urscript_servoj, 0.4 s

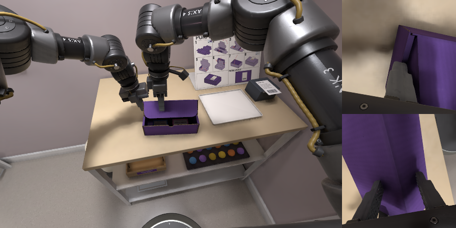R joints 114 -7 -117 74 -69 34 81, 546 5 1003, -5 -1 -100, -100 1 5, 53. L joints 108 11 -127 81 -46 26 -15, 601 95 924, 0 -21 -98, -2 -98 21, 0. Torso joints 716. Base. Head -4 49. Camera 126 -5 1409, 66 -4 -75, -7 -100 0
servoj([1.9832, -0.1232, -2.0419, 1.2863, -1.1996, 0.5891, 1.4213]) # right
rq_move(133) # right
servoj([1.8764, 0.1904, -2.2252, 1.4106, -0.8000, 0.4561, -0.2703]) # left
rq_move(255) # left
set_torso([0.716])
set_base([0.000, 0.000, 0.0000])
set_head([-0.0653, 0.8488])

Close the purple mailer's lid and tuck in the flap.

servoj([1.9987, -0.0688, -2.0006, 1.6187, -1.1369, 0.1265, 1.6966]) # right
rq_move(159) # right
servoj([1.8661, 0.1834, -2.2298, 1.3960, -0.7980, 0.4633, -0.2759]) # left
set_base([0.000, 0.000, 0.0002])
